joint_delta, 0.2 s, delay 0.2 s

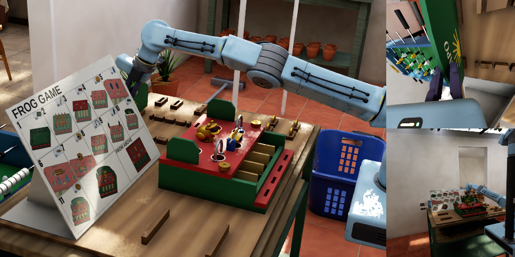R joints -13 71 -50 28 -108 -80 104, 849 36 119, 39 -1 -92, -92 1 -39, 14. Torso joints 532. Camera 147 1438 730, 31 -85 -42, -93 -36 5

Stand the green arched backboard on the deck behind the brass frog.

R501497499494501499504496
